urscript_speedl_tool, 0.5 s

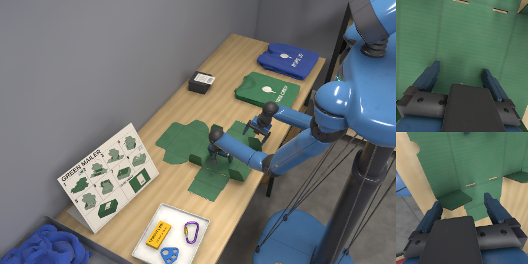R 295 1363 1369, -23 96 13, -84 -27 46, 94. L 130 1431 1297, 16 94 30, 88 0 -48, 94. Base. Camera 2230, 0 70 72, 100 -1 0

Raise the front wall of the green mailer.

speedl(in_tool([0.001, 0.115, -0.008, 0.00, 0.00, 0.00]), a=5) # right
rq_move(0) # right
speedl(in_tool([0.000, -0.001, 0.000, 0.00, 0.00, 0.01]), a=5) # left
rq_move(0) # left
set_base([0.000, 0.000, 0.000])
